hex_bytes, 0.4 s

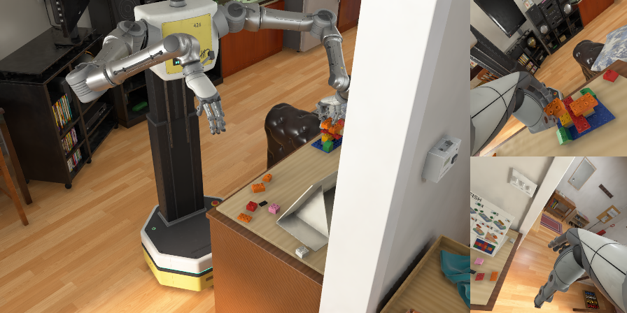R -87 730 1260, 0 100 0, 53 0 -85, 104, tips 9 -10 133, 25 112 135, 7 113 135, -11 113 131. L 394 1043 1780, 1 100 0, 71 -1 -71, 25, tips 15 -28 134, 26 -70 135, 6 -69 135, -12 -47 60. Base. Camera 1187, -1 57 82, 100 2 0

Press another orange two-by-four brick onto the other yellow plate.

80580780380080080000080080080080080080080080080080080080084380395980380080FE63800800800800800800800800800800800800800800800
